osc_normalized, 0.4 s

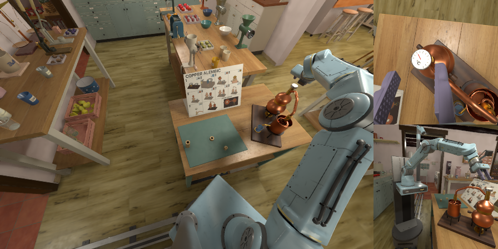R 813 188 1113, 64 -11 -76, -17 -98 -1, 45. Camera -11 234 1549, 37 38 -84, 72 -70 0

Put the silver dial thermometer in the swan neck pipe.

[-0.340, -0.081, 0.081, 0.000, 0.000, 0.000, -0.26]
